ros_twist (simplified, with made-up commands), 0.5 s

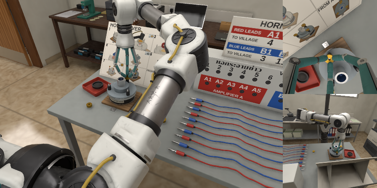R 678 -33 930, 0 0 -100, -95 -31 0, 11, tips 0 -13 200, 11 6 200, -8 6 199. Base. Camera 0 -333 1385, 75 25 -61, 32 -95 0

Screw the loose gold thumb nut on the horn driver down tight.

twist: {linear: {x: 0.002, y: 0.000, z: 0.010}, angular: {x: 0.00, y: 0.00, z: 0.00}}
gripper: {position: 0.040}
thumb: {thumb_x: 0.000, thumb_y: -0.024, thumb_z: 0.000}
index: {index_x: 0.018, index_y: 0.010, index_z: 0.000}
middle: {middle_x: -0.031, middle_y: 0.016, middle_z: 0.000}
cmd_vel: {linear: {x: 0.000, y: 0.000}, angular: {z: 0.000}}
